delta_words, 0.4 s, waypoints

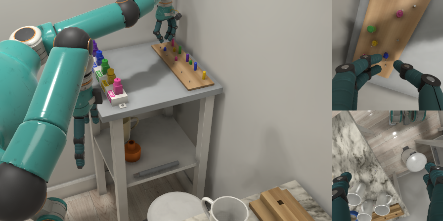R -170 606 691, 0 100 0, 0 0 100, 126, tips 0 -75 146, 12 74 147, -12 74 147. L 10 775 1524, 1 100 -1, -72 0 -70, 20, tips 0 19 145, 12 -18 146, -12 -18 147. Base. Camera 847, 1 60 80, 100 -2 0

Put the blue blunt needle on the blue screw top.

R right 0 L down 45 away 2 tipaway 0 open 1t500500500i500500500m500500500 B500500500
